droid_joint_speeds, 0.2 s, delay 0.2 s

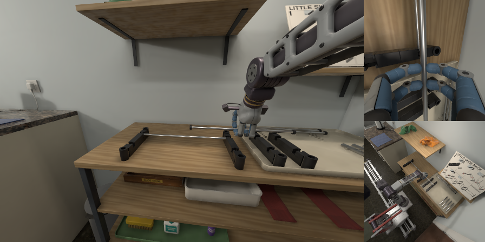R joints -3 -4 110 -3 43 5, 820 22 79, 52 0 -85, 85 -1 52, 6, tips 18 -12 130, 18 11 130, -18 11 130, -18 -12 130. Torso joints 95. Base. Head 7 18. Camera 327 201 271, 94 11 -31, 12 -99 0

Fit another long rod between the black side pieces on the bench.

[-0.60, -0.05, 0.00, -0.29, 0.27, 0.68, 1.00, 0.000, 0.000, 0.000, 0.000, 0.000, 0.000, 0.000, 0.000, 0.000, 0.000, 0.000, 0.000, 0.000, 0.000, 0.000, 0.00, 0.00, 0.00]
